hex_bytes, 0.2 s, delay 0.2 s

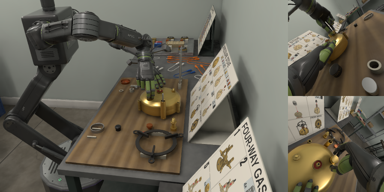R -1 492 967, 0 100 0, 4 0 -100, 40, tips 15 20 124, 24 75 126, 6 74 125, -10 41 61, -22 40 55. L 9 573 1141, 9 91 -40, -17 41 90, 30, tips 55 -104 74, 27 -143 97, 4 -154 101, -18 -145 97, -40 -123 85. Base. Camera 601, -3 46 89, 100 5 0

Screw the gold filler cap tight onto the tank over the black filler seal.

7FE7F280380881A2DD9748008008008008008008008008008017FE810800800800800800800800800800D818008008008008008008077EC7F7800800800800800800800800800
